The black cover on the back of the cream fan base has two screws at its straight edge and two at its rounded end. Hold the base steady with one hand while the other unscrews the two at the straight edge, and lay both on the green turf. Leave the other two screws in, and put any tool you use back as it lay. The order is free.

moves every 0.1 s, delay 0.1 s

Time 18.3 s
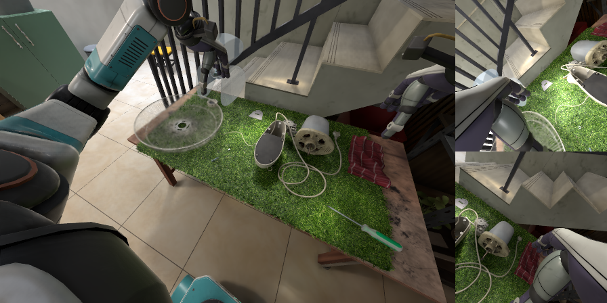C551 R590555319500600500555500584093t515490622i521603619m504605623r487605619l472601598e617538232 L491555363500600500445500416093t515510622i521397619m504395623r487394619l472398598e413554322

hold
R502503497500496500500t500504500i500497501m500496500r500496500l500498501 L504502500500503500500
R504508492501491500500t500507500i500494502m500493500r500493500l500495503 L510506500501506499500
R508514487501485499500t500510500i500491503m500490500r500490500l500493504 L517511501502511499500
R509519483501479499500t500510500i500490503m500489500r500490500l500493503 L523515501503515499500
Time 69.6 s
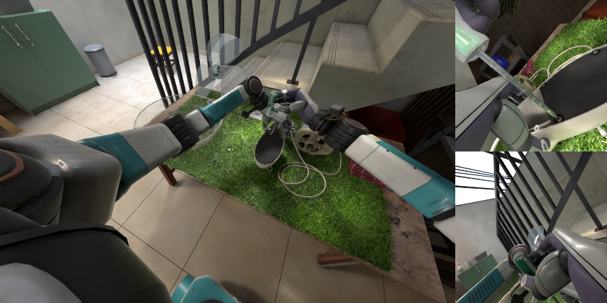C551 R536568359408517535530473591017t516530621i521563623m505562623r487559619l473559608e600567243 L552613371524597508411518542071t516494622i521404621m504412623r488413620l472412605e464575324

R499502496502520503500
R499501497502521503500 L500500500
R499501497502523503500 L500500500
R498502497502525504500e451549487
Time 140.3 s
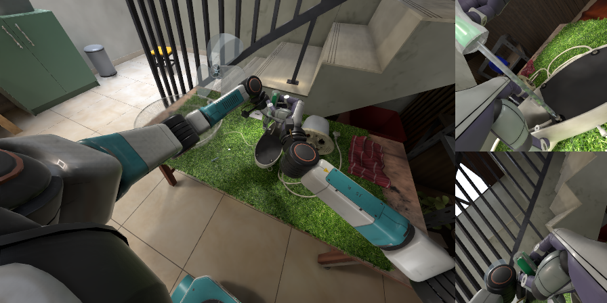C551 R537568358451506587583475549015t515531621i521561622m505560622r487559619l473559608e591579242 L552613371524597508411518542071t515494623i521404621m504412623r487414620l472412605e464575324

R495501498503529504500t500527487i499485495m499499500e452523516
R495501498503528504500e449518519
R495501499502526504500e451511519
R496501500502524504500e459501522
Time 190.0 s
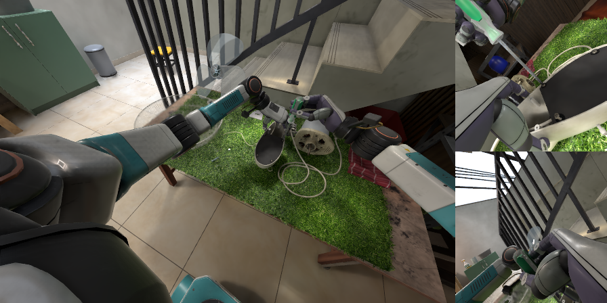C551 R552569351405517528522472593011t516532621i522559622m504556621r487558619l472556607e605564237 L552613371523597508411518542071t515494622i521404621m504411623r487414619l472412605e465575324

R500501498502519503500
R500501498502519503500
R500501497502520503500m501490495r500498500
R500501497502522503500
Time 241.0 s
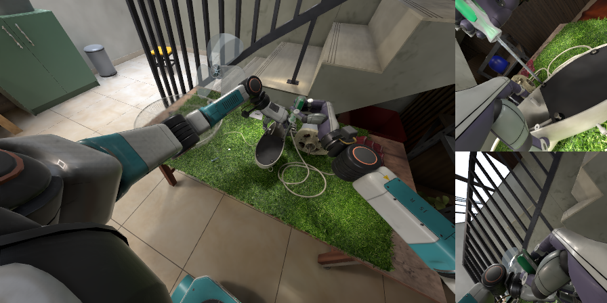C551 R552568351428508569565472571010t515533621i520560622m504555620r489556619l473556607e602577227 L552613371523597508411518542070t515493622i521404621m503411623r487413619l472412605e464575324

R499501496502526504500
R497501497502527505500
R498501498502528504500e467526513
R498501497502529504500
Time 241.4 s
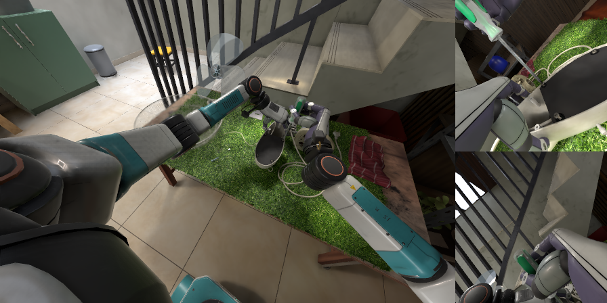C551 R553568351461502592589475539010t515533621i520560622m504555620r489556619l473556607e591586230 L552613371523597508411518542070t515493622i521404621m503411623r487413619l472412605e464575324

R498501497502529505500e456523520
R497500498502530505500
R497500499502529504500
R497501500502528504500e452507527
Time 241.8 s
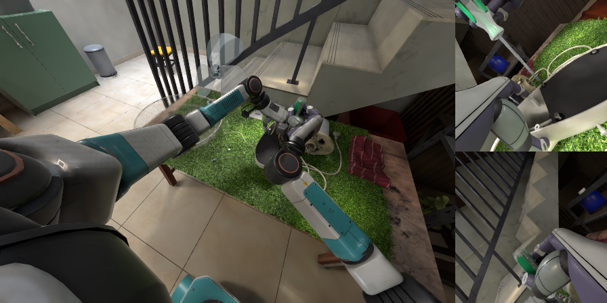C551 R553568350498498600598481502010t515533621i520560622m504555620r489556619l473556607e577593237 L552613371523597508411518542070t515493622i521404621m503411623r487413619l472412605e464575324

R498501500502526504500
R498501500501521503500e470494525
R498501500501516503500e484490521
hold
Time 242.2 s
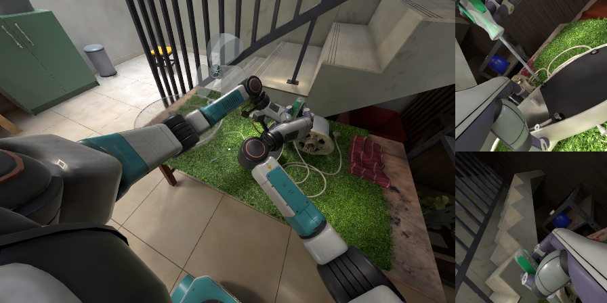C551 R554569350532496595594486468010t515533621i520560622m504555620r489556619l473556607e559595247 L552613371523597508411518542070t515493622i521404621m503411623r487413619l472412605e465575324

R499501500500503500500
hold
hold
R501503501e504498501
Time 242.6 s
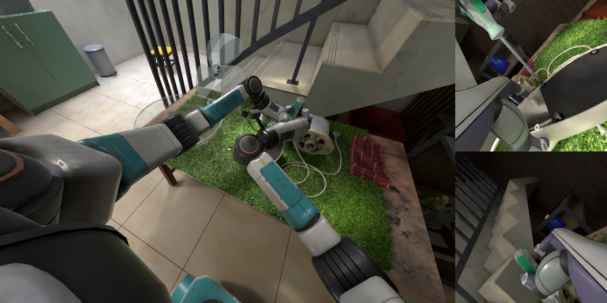C551 R554569350537496593592487463010t515533621i520560622m504555620r489556619l473556607e557593251 L552613371523597508411518542070t515493622i521404621m503411623r487413619l472412605e464575324

R501505501499498500500e508497501
R502505501498491499500e518500492
R503504501497483498500e530502483
R504503502497475497500e543500475
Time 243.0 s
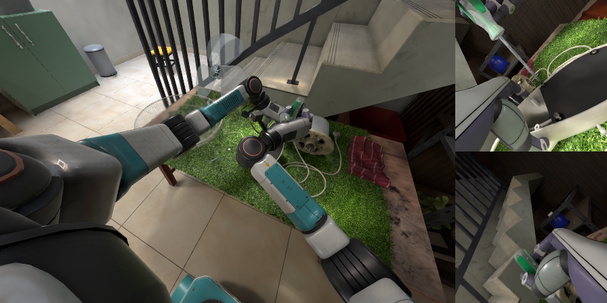C551 R554569350529496596595485471010t515533621i520560622m504555620r489556619l473556607e561592250 L552613371523597508411518542070t515493622i521404621m503411623r487413619l472412605e465575324

R504503503497469495500
R504504502496466495500e547497462
R503504502496465495500e539498460
R502504502497465495500
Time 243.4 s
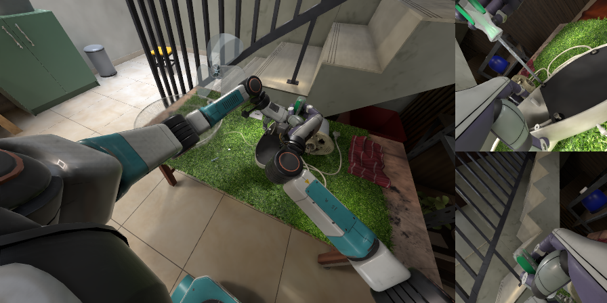C551 R554569351485500599597479515009t516533621i520560622m504555620r489556619l473556607e580591238 L552613371523597508411518542070t515493622i521404621m503411623r487413619l472412605e464575324

R502503502497465494500
R502503501497466494500
R502503501497467495500
R502503502497469496500
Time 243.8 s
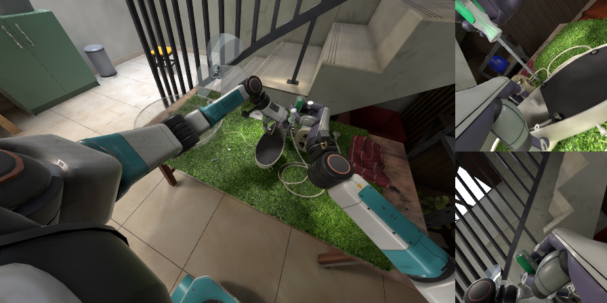C551 R552568352436506576572472563009t516533621i520560622m504555620r489556619l473556607e599580227 L552613371523597508411518542070t515493622i521404621m503411623r487413619l472412605e464575324

R502503502497471495500
R501504501497474495500
R501504501497476496500e499495511
R500504501497476496500
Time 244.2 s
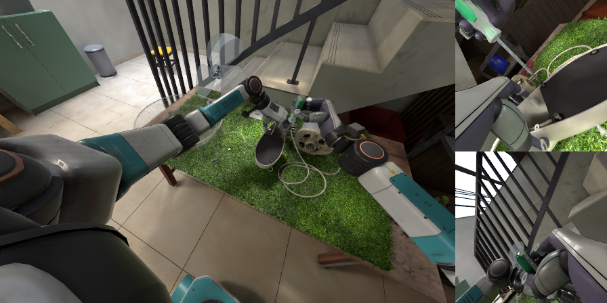C551 R552568352412513546542471586009t516533621i520560622m504555620r489556619l473556607e602576230 L552613371523597508411518542070t515493622i521404621m503411623r487413619l472412605e464575324

R500505501497476496500
R500505502498476496500
R500505502498475496500
R499505501497473495500
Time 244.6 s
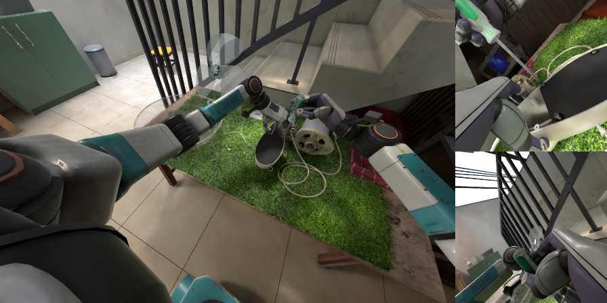C551 R551569352403519513508472596009t516533621i520560622m504555620r489555618l473556607e598571242 L552613371523597509411518542070t515493622i521404621m503411623r487413619l472412605e465575324

R499506501497472495500
R500505501498475496500
R499505500498480496500
R500502498499488497500
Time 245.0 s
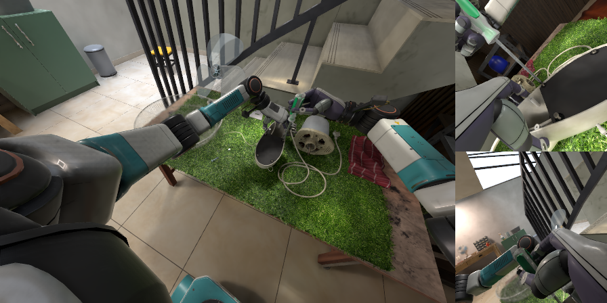C551 R551569352404523482476475594009t517533621i520560622m504555620r489555618l473556607e592562257 L552613371523597509411518542070t515493622i521404621m503411623r487413619l472412605e465575324

R500500497499496499500
R502501497500505501500i500486496r499497499
R502501498501513501500
R502501497501518502500
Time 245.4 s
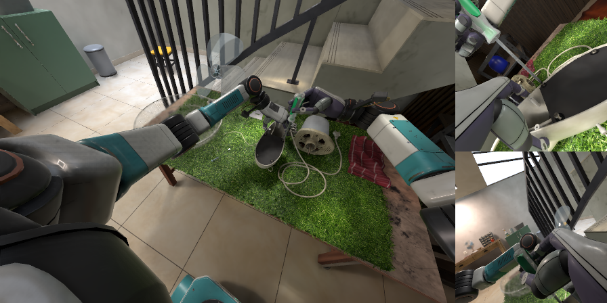C551 R551568351405524482476476594009t516533621i520560622m504555620r488556619l473556607e590559260 L552613371523597508411518542070t515493622i521404621m503411623r487413619l472412605e464575324

R502501496502522503500
R502501495502523504500
R502501495502522504500
R501501496502520503500
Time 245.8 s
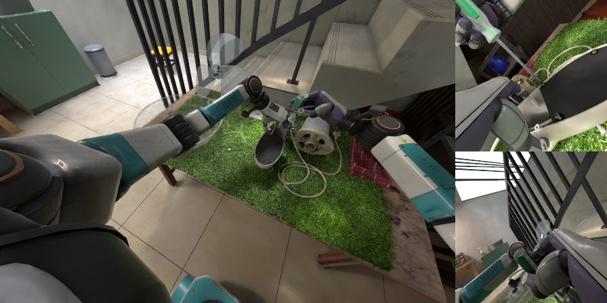C551 R551568351403519513508473596009t516533621i521560622m504555620r488556619l473556607e599569243 L552613371523597508411518542070t515493622i521404621m503411623r487413619l472412605e464575324

R501501497502519503500
R501501497502519503500
R500501496501518502500
R500500496501519502500
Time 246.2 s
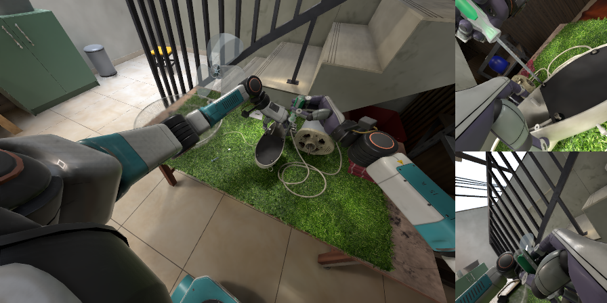C551 R552568352410514541536472589009t515533621i521560622m504555620r488556619l473556607e602574232 L552613371524597508411518542070t515493622i521404621m503411623r487413619l472412605e464575324

R500500497502520503500
R499500497502521503500
R499500497502522503500e498503497
R499500497502524504500
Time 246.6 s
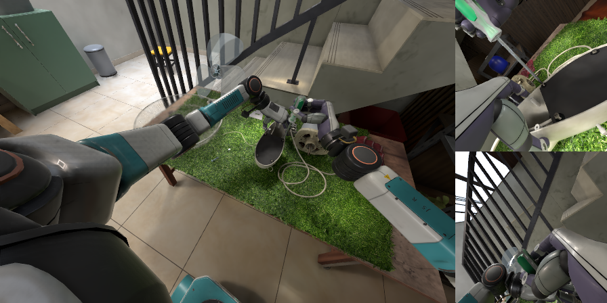C551 R552568351426510566562472573009t515533621i521560622m504555620r488556619l473556607e603575227 L552613371523597508411518542070t515493622i521404621m503411623r487413619l472412605e464575324

R499500497502525504500e484517505
R499501497502527504500e477522509
R498501497502528504500
R498501497502529504500e461527517
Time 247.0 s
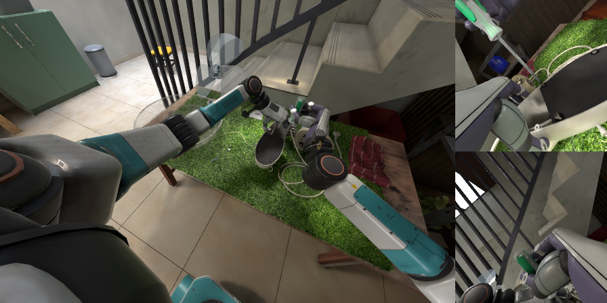C551 R553568351460503592589476539009t515533621i521560622m504555620r487556619l473556607e593585231 L552613371524597508411518542070t515493622i521404621m503411623r487413619l472412605e464575324

R498500498502530504500
R498500499502530504500e452520524
R498500499503529504500
R498500499503528504500e453508527
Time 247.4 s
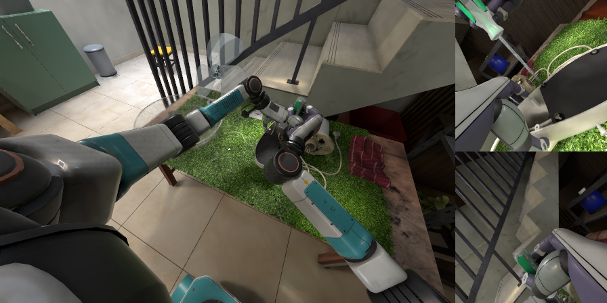C551 R554568350503498600598481497009t515533621i521560622m504555620r487556619l473556607e573593240 L552613371524597508411518542070t515493622i521404621m503411623r487413619l472412605e464575324

R497501499502525504500
R498501500501521503500
R499501500501516502500e478493519
R499501500500509501500
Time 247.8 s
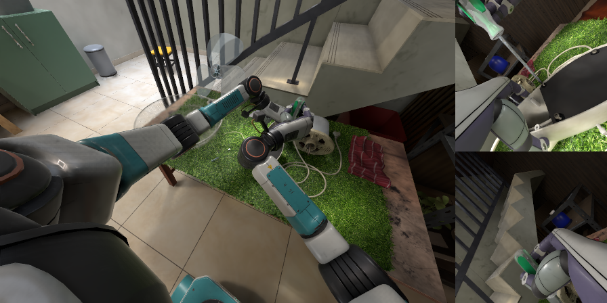C551 R554568350534496594593486466009t515533621i521560622m504555620r487556619l473556607e558593250 L552613371524597508411518542070t515493622i521404621m503411623r487413619l472412605e465575324

hold
hold
hold
R501503501e504498502
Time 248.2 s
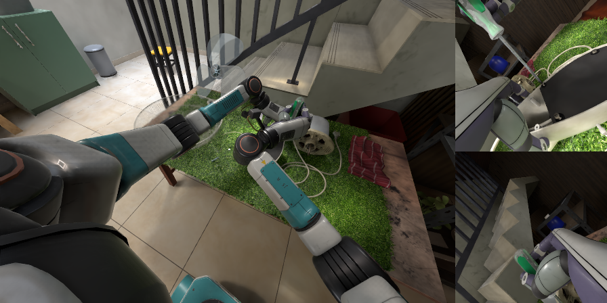C551 R554569350537496593592487463009t515533621i521560622m504555620r487556619l473556607e557592251 L552613371524597508411518542070t515493622i521404621m503411623r487413619l472412605e465575324

R501505501500499500500e508497501
R502505500499492499500e518500492
R503504501497483498500e531502482
R505503501497475496500e544500474 Lt502486499i499505501m501508499r500502500
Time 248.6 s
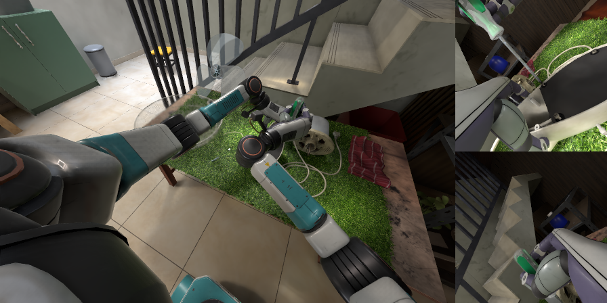C551 R554569350525496597595485474009t515533621i521560622m504555620r488556619l473556607e565592249 L552613371523597508411518542070t515493622i521404621m503411623r487413619l472412605e465575324

R504503502497469495500
R504504502496466495500e547497462
R503504502496465494500t501529485i500487496m500494497e538499459
R502504501497465494500e534496462
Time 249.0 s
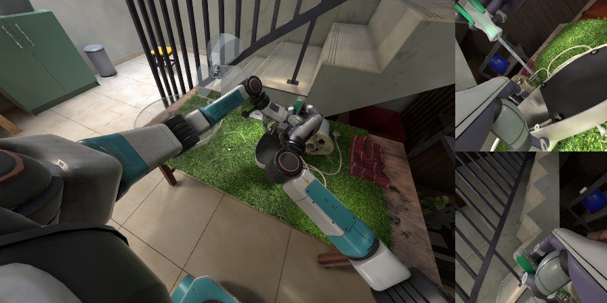C551 R554568352479500598595478521009t516533621i521560622m504555620r488556619l473556607e583591234 L552613371523597508411518542071t515493622i520404621m504411623r487413619l472412605e465575324

R502503501497465494500e538484472
R502503502497465495500
R502503502497467495500
R502503501497469495500
